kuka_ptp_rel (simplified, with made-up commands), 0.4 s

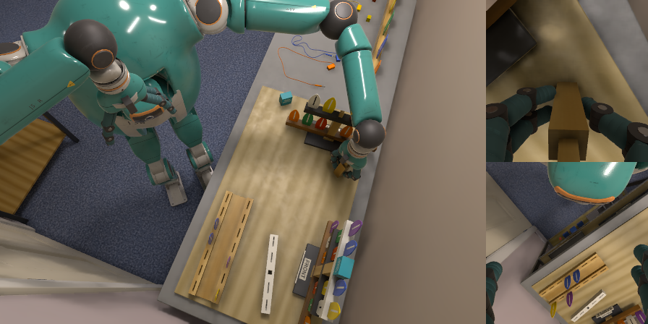R joints 123 45 -60 118 124 -97 4, 263 -16 381, 0 0 -100, -19 98 0, 126, tips 0 -75 146, 12 74 147, -12 74 147. L joints 62 82 -65 83 -88 71 22, 469 480 53, 1 0 -100, 99 11 1, 22, tips 0 20 146, 12 -19 147, -12 -19 147. Torso joints 468. Base. Camera 664 57 985, -34 15 -93, 41 91 -1

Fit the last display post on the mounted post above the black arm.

R: PTP_REL {A1 0.01, A2 0.04, A3 0.03, A4 0.08, A5 0.03, A6 0.02, A7 0.05}
L: PTP_REL {A1 1.38, A2 2.26, A3 1.02, A4 2.14, A5 1.11, A6 2.46, A7 -0.53}
L: GRIP(4.8)
L: SET_thumb({thumb_x 0.0, thumb_y -13.1, thumb_z -5.6})
L: SET_index({index_x 0.0, index_y 4.5, index_z -3.6})
L: SET_middle({middle_x 0.0, middle_y 9.0, middle_z -3.7})
